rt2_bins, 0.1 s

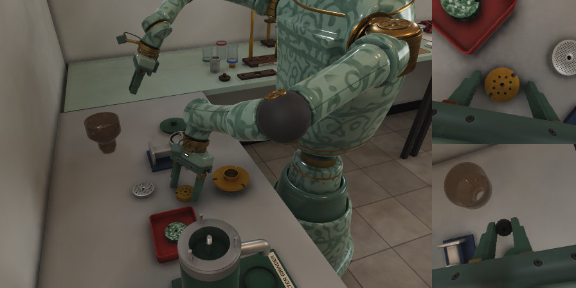R 594 -231 173, 47 1 -88, 1 -100 -1, 24. L 514 132 20, 32 20 -93, 51 -86 -1, 72. Base. Camera 614 769 604, -24 -79 -56, -96 29 -1

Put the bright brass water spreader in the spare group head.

0 128 128 128 128 128 128 212 128 128 128 128 128 128 145 128 128 128
